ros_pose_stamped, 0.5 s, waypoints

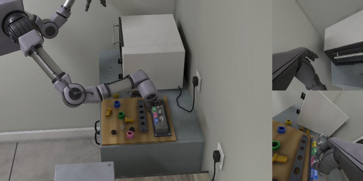R 496 -523 87, -1 1 -100, 81 58 0, 1, tips 15 35 124, 21 57 126, 5 43 69, -12 41 61, -27 38 55. L 616 192 327, 0 0 -100, -100 0 0, 96, tips 15 12 123, 26 -105 124, 5 -106 125, -16 -106 122, -40 -102 103. Base. Camera -442 -1766 1354, 45 66 -59, 82 -57 0
right_pose: {position: {x: 0.4960, y: -0.5228, z: 0.0874}, orientation: {x: -0.457, y: -0.889, z: -0.003, w: 0.006}}
right_gripper: {position: 0.0005}
right_thumb: {thumb_x: 0.0149, thumb_y: 0.0348, thumb_z: 0.1243}
right_index: {index_x: 0.0213, index_y: 0.0572, index_z: 0.1255}
right_middle: {middle_x: 0.0050, middle_y: 0.0434, middle_z: 0.0686}
right_ring: {ring_x: -0.0115, ring_y: 0.0413, ring_z: 0.0613}
right_little: {little_x: -0.0273, little_y: 0.0384, little_z: 0.0555}
left_pose: {position: {x: 0.6164, y: 0.1919, z: 0.3275}, orientation: {x: -0.707, y: 0.707, z: 0.000, w: 0.001}}
left_gripper: {position: 0.0960}
left_thumb: {thumb_x: 0.0150, thumb_y: 0.0120, thumb_z: 0.1231}
left_index: {index_x: 0.0259, index_y: -0.1054, index_z: 0.1244}
left_middle: {middle_x: 0.0050, middle_y: -0.1062, middle_z: 0.1253}
left_ring: {ring_x: -0.0161, ring_y: -0.1063, ring_z: 0.1217}
left_little: {little_x: -0.0397, little_y: -0.1020, little_z: 0.1032}
base: {forward: 0.0000, left: 0.0000, turn_left: 0.000}

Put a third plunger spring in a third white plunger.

right_pose: {position: {x: 0.5510, y: -0.5255, z: 0.0884}, orientation: {x: -0.500, y: -0.866, z: -0.002, w: 0.001}}
right_gripper: {position: 0.0000}
right_thumb: {thumb_x: 0.0158, thumb_y: 0.0392, thumb_z: 0.1233}
right_index: {index_x: 0.0214, index_y: 0.0527, index_z: 0.1242}
right_middle: {middle_x: 0.0050, middle_y: 0.0434, middle_z: 0.0688}
right_ring: {ring_x: -0.0114, ring_y: 0.0409, ring_z: 0.0614}
right_little: {little_x: -0.0270, little_y: 0.0384, little_z: 0.0554}
left_pose: {position: {x: 0.6165, y: 0.1918, z: 0.3276}, orientation: {x: -0.707, y: 0.707, z: 0.000, w: 0.000}}
base: {forward: -0.0001, left: 0.0000, turn_left: 0.000}
